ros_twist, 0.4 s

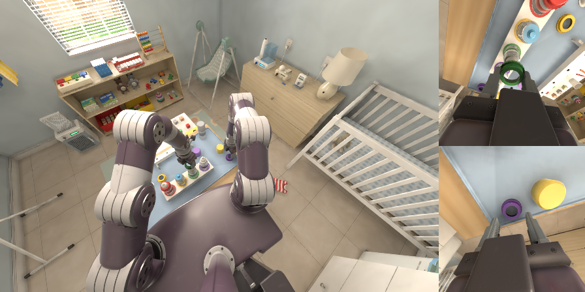R 380 -343 75, 0 0 -100, 100 -3 -1, 58. L 380 -66 207, 1 0 -100, 88 47 1, 47. Base. Camera 0 -39 944, 46 -26 -85, -50 -87 0

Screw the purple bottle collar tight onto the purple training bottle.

right_twist: {linear: {x: -0.001, y: 0.000, z: -0.002}, angular: {x: 0.00, y: 0.00, z: 0.00}}
right_gripper: {position: 0.058}
left_twist: {linear: {x: -0.002, y: -0.002, z: -0.003}, angular: {x: 0.00, y: 0.01, z: 0.03}}
left_gripper: {position: 0.037}
cmd_vel: {linear: {x: 0.000, y: 0.000}, angular: {z: 0.000}}
